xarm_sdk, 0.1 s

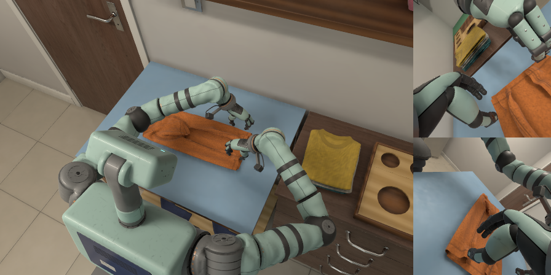R 482 -94 79, 1 16 -99, 4 99 16, 31, tips 12 18 104, 18 61 105, 4 62 105. L 603 -55 87, 6 8 -100, -19 98 7, 36, tips 13 -15 104, 18 -64 105, 3 -64 105. Base. Camera -57 -369 1125, 45 32 -83, 46 -88 -10
right.set_servo_cartesian([482.2, -93.9, 78.9, 170.8, 0.4, 177.9])
right.set_gripper_position(331)
right.move_thumb(12.3, 17.5, 104.0)
right.move_index(18.2, 61.4, 105.0)
right.move_middle(3.6, 61.6, 105.2)
left.set_servo_cartesian([602.9, -55.5, 86.9, 176.0, 4.0, -169.3])
left.set_gripper_position(383)
left.move_thumb(13.0, -14.9, 104.0)
left.move_index(17.8, -63.8, 105.1)
left.move_middle(3.4, -63.9, 105.2)
base.move(0.0, 0.0, 0.0)

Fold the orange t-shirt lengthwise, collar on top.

right.set_servo_cartesian([481.4, -97.4, 72.3, 170.7, 0.3, 179.4])
right.set_gripper_position(332)
right.move_thumb(12.6, 18.1, 104.0)
right.move_middle(3.6, 61.7, 105.1)
left.set_servo_cartesian([607.8, -74.9, 78.2, 174.8, 5.1, -172.4])
left.set_gripper_position(380)
left.move_thumb(13.1, -14.8, 104.0)
left.move_index(17.8, -63.3, 105.1)
left.move_middle(3.5, -64.5, 105.1)
base.move(-0.1, -0.1, 0.0)
